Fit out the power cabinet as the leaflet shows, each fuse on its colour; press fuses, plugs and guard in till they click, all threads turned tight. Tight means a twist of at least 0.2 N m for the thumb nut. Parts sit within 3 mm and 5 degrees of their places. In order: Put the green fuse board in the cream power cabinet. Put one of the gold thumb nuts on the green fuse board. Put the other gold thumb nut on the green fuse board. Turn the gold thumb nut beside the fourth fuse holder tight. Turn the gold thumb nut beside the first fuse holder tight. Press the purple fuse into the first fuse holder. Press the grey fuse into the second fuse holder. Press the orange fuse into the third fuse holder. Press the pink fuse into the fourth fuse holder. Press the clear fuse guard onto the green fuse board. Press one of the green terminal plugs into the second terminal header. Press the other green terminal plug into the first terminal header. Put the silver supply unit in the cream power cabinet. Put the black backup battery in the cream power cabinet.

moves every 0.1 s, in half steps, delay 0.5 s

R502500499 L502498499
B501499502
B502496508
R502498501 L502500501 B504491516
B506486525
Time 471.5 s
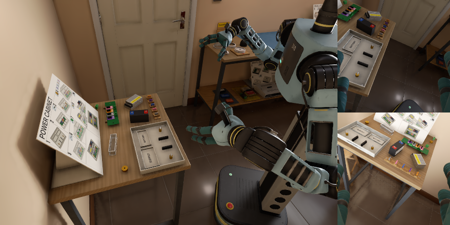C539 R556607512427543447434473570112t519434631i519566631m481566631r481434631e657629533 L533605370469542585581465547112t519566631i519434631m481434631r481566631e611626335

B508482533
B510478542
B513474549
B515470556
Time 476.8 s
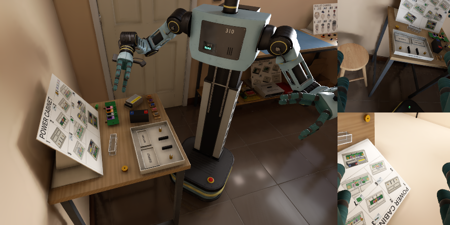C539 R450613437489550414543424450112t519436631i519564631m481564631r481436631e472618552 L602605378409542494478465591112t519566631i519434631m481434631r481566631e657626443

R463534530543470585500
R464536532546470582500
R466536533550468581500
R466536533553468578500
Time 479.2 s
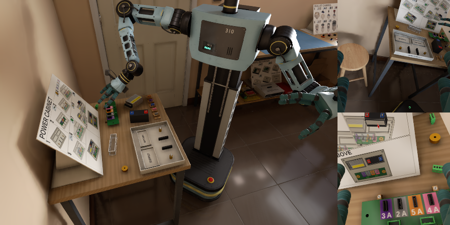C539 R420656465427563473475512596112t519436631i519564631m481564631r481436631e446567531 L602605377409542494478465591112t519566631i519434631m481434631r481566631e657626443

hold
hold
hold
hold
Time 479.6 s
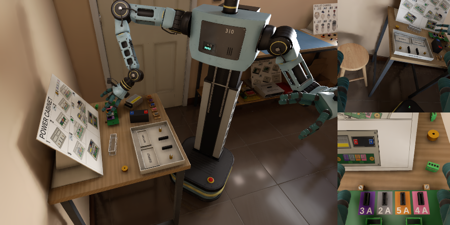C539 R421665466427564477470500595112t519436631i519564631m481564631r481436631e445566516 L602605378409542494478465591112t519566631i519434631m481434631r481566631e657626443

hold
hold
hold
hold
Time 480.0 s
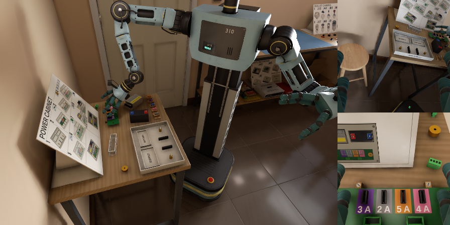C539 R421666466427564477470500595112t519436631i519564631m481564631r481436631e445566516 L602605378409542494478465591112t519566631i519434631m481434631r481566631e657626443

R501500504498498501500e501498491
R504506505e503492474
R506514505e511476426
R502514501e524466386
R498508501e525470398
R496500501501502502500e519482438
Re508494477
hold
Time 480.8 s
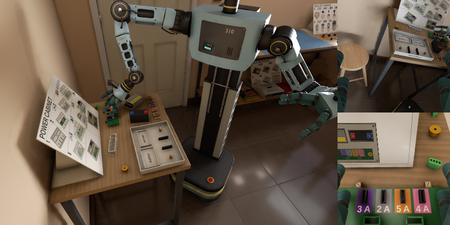C539 R421667467427564476469501595112t519436631i519564631m481564631r481436631e445564511 L602605378409542494478465591112t519566631i519434631m481434631r481566631e657626443

hold
hold
hold
R500486500e496492520
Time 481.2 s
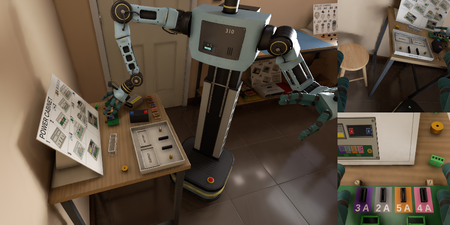C539 R421668467427564476469501595112t519436631i519564631m481564631r481436631e449560498 L602605377409542494478465591112t519566631i519434631m481434631r481566631e657626443

R501470502e493484540
R501454502e493476559
R501450504e494474562
R501462502e497482545
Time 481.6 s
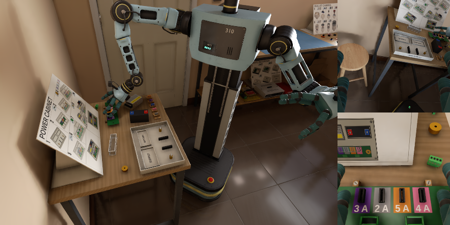C539 R421668467427564476470500595112t519436631i519564631m481564631r481436631e449560498 L602605378409542494478465591112t519566631i519434631m481434631r481566631e657626443

Re499490523
hold
hold
hold
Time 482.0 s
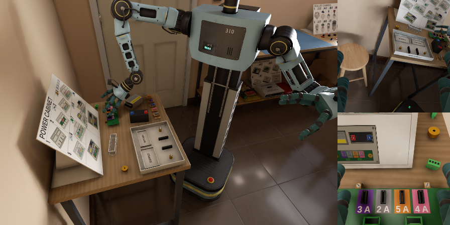C539 R421663467427564477470500595112t519436631i519564631m481564631r481436631e448557507 L602605378409542494478465591112t519566631i519434631m481434631r481566631e657626443

R501498502
R494494506501500502500
R480484517501504504500e499494523
R457468532501508510500e498492549
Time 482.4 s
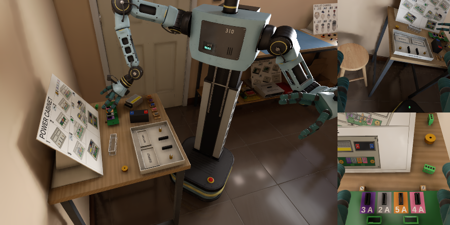C539 R421660467427564477470500595112t519436631i519564631m481564631r481436631e448556510 L602605378409542494478465591112t519566631i519434631m481434631r481566631e657626443

R442456549502512514500e498492576
R432452567503516516500e502498596
R438456577502518514500e507512611
R452472577503518510500e511532618
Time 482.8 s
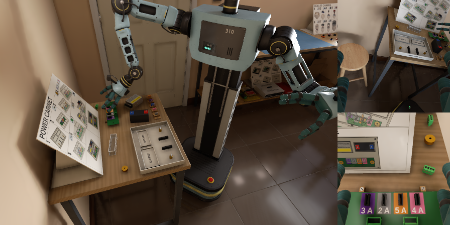C539 R420659468426563477470500595112t519436631i519564631m481564631r481436631e448555510 L602605378409542494478465591112t519566631i519434631m481434631r481566631e657626443

R475490562503516503500e514556621
R501514537501510498500e516582606
R524530503500502494500e515602585
R545540468499494490500e512614555
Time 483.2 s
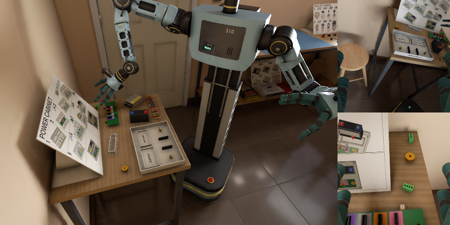C539 R409651477420558484478497598112t519436631i519564631m481564631r481436631e448554526 L602605378409542494478465591112t519566631i519434631m481434631r481566631e657626443

R556540437497486489500
R562532421497482489500e509600508
R559522419495480491500e505578496
R549512429496482493500e502558485
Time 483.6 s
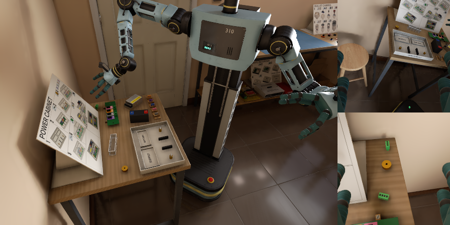C539 R407652485419558490485496599112t519436631i519564631m481564631r481436631e450565545 L602605378409542494478465591112t519566631i519434631m481434631r481566631e657626443

R535506450497486497500e500536487
hold
hold
hold
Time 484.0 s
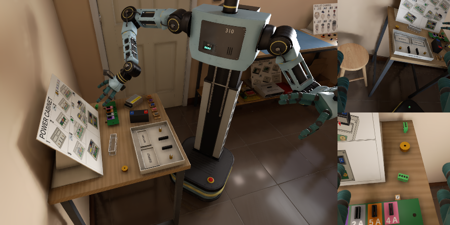C539 R417658473425563483476498597112t519436631i519564631m481564631r481436631e452583548 L602605378409542494478465591112t519566631i519434631m481434631r481566631e657626443

R501500502
hold
hold
R501500502
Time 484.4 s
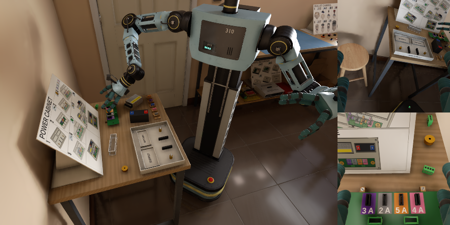C539 R421659467427564478470499595112t519436631i519564631m481564631r481436631e452588546 L602605377409542494478465591112t519566631i519434631m481434631r481566631e657626443

R502504501
R503512503498500501500
R503518503
R502522501
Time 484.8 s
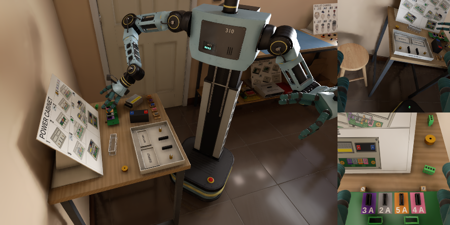C539 R421659466427564477470500595112t519436631i519564631m481564631r481436631e452588546 L602605377409542494478465591112t519566631i519434631m481434631r481566631e657626443

R501524502
R501524502
R501524502
R502524501
R501524502
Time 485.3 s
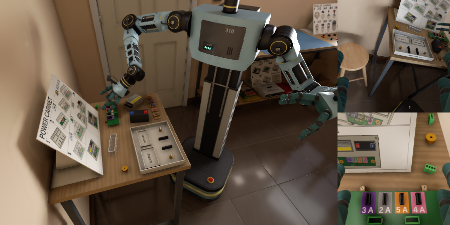C539 R421661467427564477470500595112t519436631i519564631m481564631r481436631e452590546 L602605378409542494478465591112t519566631i519434631m481434631r481566631e657626443

R502524501
R501524502
R501524502
R501522502
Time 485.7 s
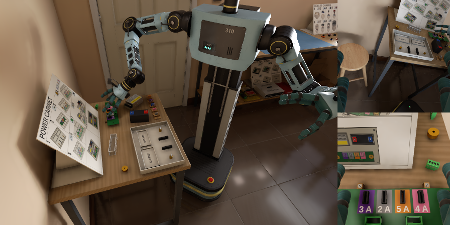C539 R421666467427564477470500595112t519436631i519564631m481564631r481436631e453593545 L602605378409542494478465591112t519566631i519434631m481434631r481566631e657626443

R501516502
hold
R502502501
hold
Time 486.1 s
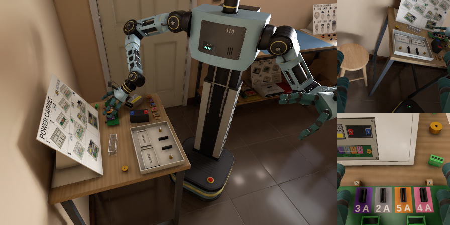C539 R421670467427564477470500595112t519436631i519564631m481564631r481436631e454596545 L602605378409542494478465591112t519566631i519434631m481434631r481566631e657626443

hold
Rt500510500i500490500m500490500r500510500
Rt500512500i500488500m500488500r500512500
Rt500511500i500489500m500489500r500511500
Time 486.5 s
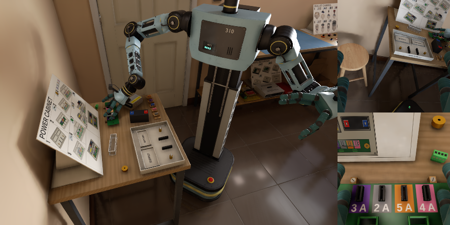C539 R421673467427564477470500595112t519436631i519564631m481564631r481436631e454598544 L602605378409542494478465591112t519566631i519434631m481434631r481566631e657626443

Rt500501501i500497501m500496501r500504501
Rt500509502i500483503m500481503r500519503
Rt500522501i500464499m500461500r500539500
Rt500533497i500450491m500446492r500554492
Rm500446492
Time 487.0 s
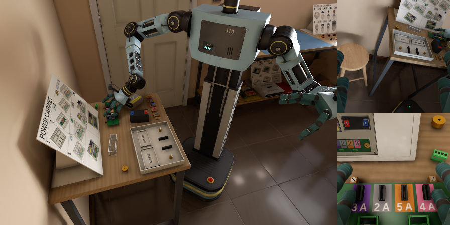C539 R421673467427564477470500595090t519447631i519554632m481556631r481444631e454598544 L602605378409542494478465591112t519566631i519434631m481434631r481566631e657626443

Rt500481499i500529499m500496499r500504499
Rt500472500m500495498r500504498
Rr500505498
Rm500493499r500507499
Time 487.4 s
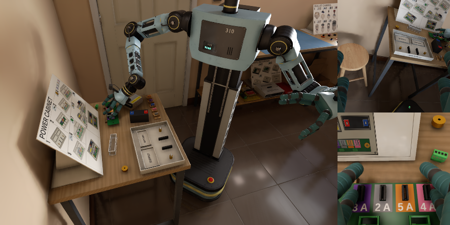C539 R421672467427564477470500595037t519469633i519522632m481554632r481446632e454598544 L602605378409542494478465591112t519566631i519434631m481434631r481566631e657626443

Rm500492500r500508500
Rt500499500m500491501r500509501
R504488499m500490502r500510502
R509464495m500489502r500511502
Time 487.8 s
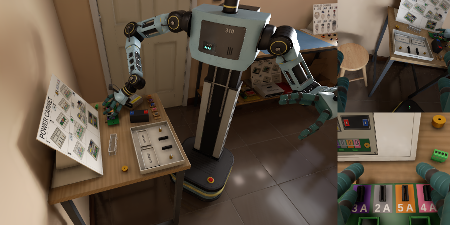C539 R421673467427564477470500595076t519452631i519544632m481555630r481445630e454598544 L602605377409542494478465591112t519566631i519434631m481434631r481566631e657626443

R530442481m500488502r500512502
R564430456m500487502
R596436431r500513502
R616450415m500486502r500514502
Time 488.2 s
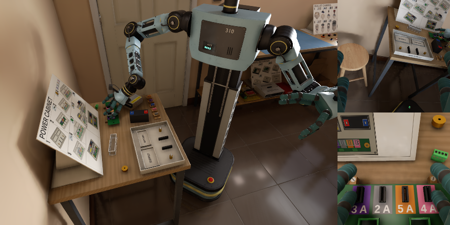C539 R421672467427564477470500595085t519449631i519550631m481555629r481445629e454598544 L602605378409542494478465591112t519566631i519434631m481434631r481566631e657626443

R627464409m500485502r500515502e521596410
R632474405500500500500m500484502r500516502e516580382
R634482405e513556358
R634486403m500483502r500517502e517534344
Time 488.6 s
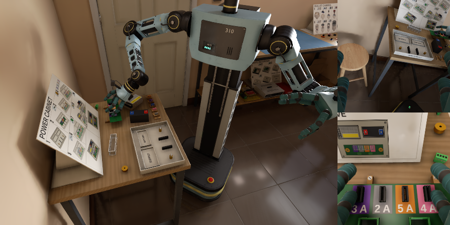C539 R430662460427564477470500595085t519449631i519551631m481555630r481445630e454599542 L602605378409542494478465591112t519566631i519434631m481434631r481566631e657626443

R634492403m500482502r500518502e525516336
R634496405m500481502r500519502e537502332
R633502407499498498500r500520502e547486333
R627508409m500480502e561474342
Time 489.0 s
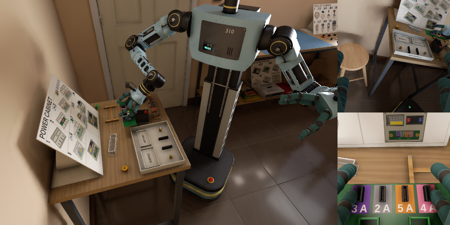C539 R452657444427564477470500596085t519449631i519551631m481554630r481445630e457614524 L602605377409542494478465591112t519566631i519434631m481434631r481566631e657626443

R613516419m500479502r500521502e566468361
R595528434m500478501r500522501e570480395
R568538454
R539540476m500477501r500523501
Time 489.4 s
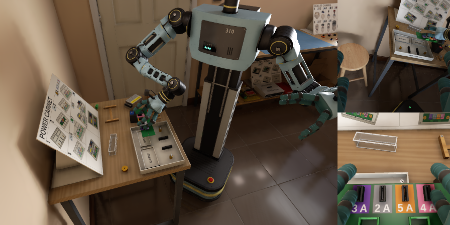C539 R476657428426564477470500595085t519449631i519551631m481554631r481446631e463616495 L602605377409542494478465591112t519566631i519434631m481434631r481566631e657626443

R517534493m500476501r500524501
R502520501
Rm500475500r500525500
R499502502m500474500r500526500
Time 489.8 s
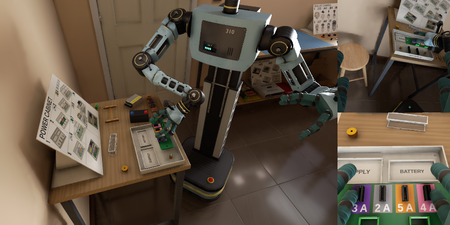C539 R493661415426563477470500595085t519449631i519551631m481554631r481446631e475612475 L602605377409542494478465591112t519566631i519434631m481434631r481566631e657626443

hold
Rm500473500r500527500
Rr500528500
R499500502501500498500m500472499
